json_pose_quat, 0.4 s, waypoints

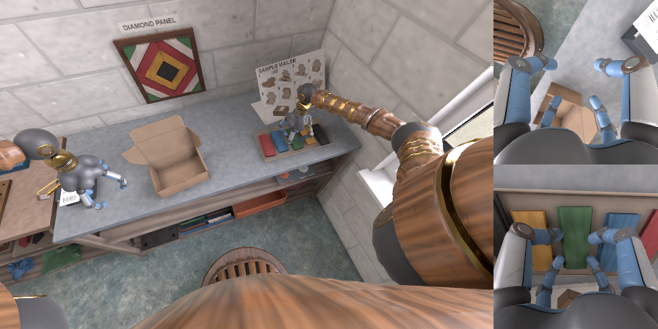R 701 -410 848, 0 0 -100, 63 78 0, 67, tips 0 -46 177, 40 5 175, 5 40 175, -43 -5 177. L 514 441 997, 0 0 -100, 4 100 0, 100, tips 0 59 179, 60 0 178, 0 -60 179, -60 0 179. Base. Camera 101 -14 1693, 49 -11 -86, -22 -97 0
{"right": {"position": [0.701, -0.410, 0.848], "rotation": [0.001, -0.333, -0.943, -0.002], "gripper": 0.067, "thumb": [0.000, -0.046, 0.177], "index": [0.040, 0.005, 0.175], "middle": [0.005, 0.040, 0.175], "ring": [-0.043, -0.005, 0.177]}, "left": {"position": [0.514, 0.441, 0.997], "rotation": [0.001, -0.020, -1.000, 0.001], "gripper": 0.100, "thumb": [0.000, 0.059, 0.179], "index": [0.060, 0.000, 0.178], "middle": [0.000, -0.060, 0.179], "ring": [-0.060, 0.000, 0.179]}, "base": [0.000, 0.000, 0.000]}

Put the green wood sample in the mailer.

{"right": {"position": [0.699, -0.413, 0.847], "rotation": [-0.002, -0.334, -0.942, 0.001], "gripper": 0.053, "thumb": [0.000, -0.044, 0.176], "index": [0.039, 0.001, 0.175], "middle": [0.001, 0.039, 0.175], "ring": [-0.039, -0.002, 0.175]}, "left": {"thumb": [0.000, 0.060, 0.179], "index": [0.059, 0.000, 0.178], "middle": [-0.001, -0.060, 0.180], "ring": [-0.060, 0.001, 0.179]}, "base": [0.000, 0.000, -0.001]}
